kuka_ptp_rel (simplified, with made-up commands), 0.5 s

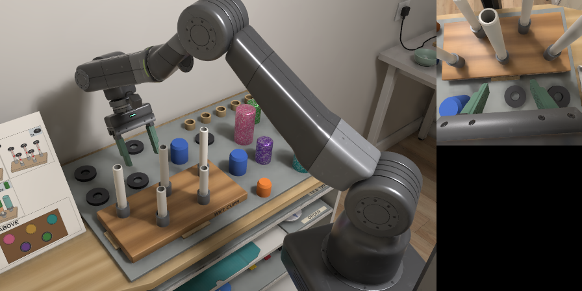R joints -43 63 51 10 93 21, 490 372 111, -44 -17 -88, -35 94 -1, 72. Torso joints 532. Base. Camera -401 497 839, 74 -27 -62, -32 -95 3

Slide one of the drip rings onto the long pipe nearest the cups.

PTP_REL {A1 0.29, A2 7.73, A3 -8.56, A4 0.98, A5 3.93, A6 -0.08}
